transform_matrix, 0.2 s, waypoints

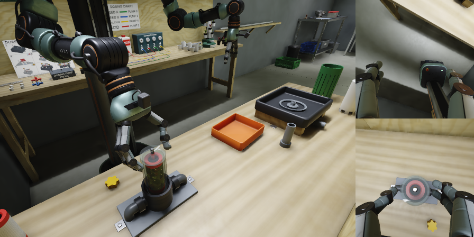R 575 -453 168, 49 -11 -87, -22 -97 0, 72, tips 0 -45 146, 12 44 147, -12 44 147. L 517 334 204, 0 0 -100, 0 -100 0, 126, tips 0 75 145, 12 -74 147, -12 -74 147. Base. Camera 795 -697 455, -44 73 -52, 86 50 -3
right matrix: 0.845 -0.223 0.487 0.575 -0.193 -0.975 -0.112 -0.453 0.499 0.000 -0.866 0.168; gripper: 0.072; thumb: 0.000 -0.045 0.146; index: 0.012 0.044 0.147; middle: -0.012 0.044 0.147
left matrix: 1.000 0.000 -0.002 0.517 0.000 -1.000 0.000 0.334 -0.002 0.000 -1.000 0.204; gripper: 0.126; thumb: 0.000 0.075 0.145; index: 0.012 -0.074 0.147; middle: -0.012 -0.074 0.147
base: 0.000 0.000 0.000

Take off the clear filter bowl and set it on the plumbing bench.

right matrix: 0.845 -0.222 0.487 0.574 -0.191 -0.975 -0.112 -0.453 0.500 0.002 -0.866 0.156; index: 0.012 0.045 0.147
left matrix: 1.000 0.000 -0.001 0.516 0.000 -1.000 0.000 0.334 -0.001 0.000 -1.000 0.205
